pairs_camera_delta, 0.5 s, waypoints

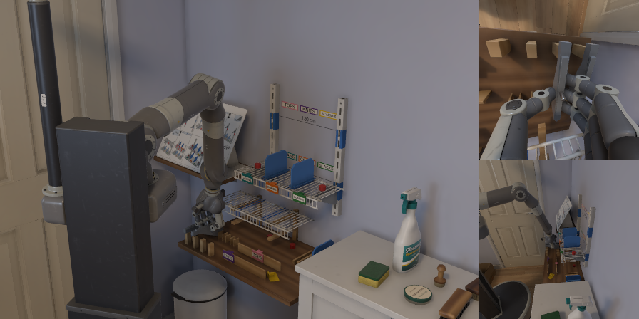R -119 264 2389, -9 80 59, -70 -47 54, 8, tips 0 -17 175, 30 15 177, 0 14 177, -30 14 178. Base. Camera 1131, 0 -94 -34

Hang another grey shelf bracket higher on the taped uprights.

position x=-4 y=-66 z=-43 rotation rx=+0.1 ry=-0.1 rz=-0.2 grip=-8 thumb thumb_x=+0 thumb_y=+29 thumb_z=-16 index index_x=+0 index_y=-16 index_z=-7 middle middle_x=+0 middle_y=-16 middle_z=-7 ring ring_x=+0 ring_y=-16 ring_z=-8 | base forward=+0 left=+0 turn_left=+0.0
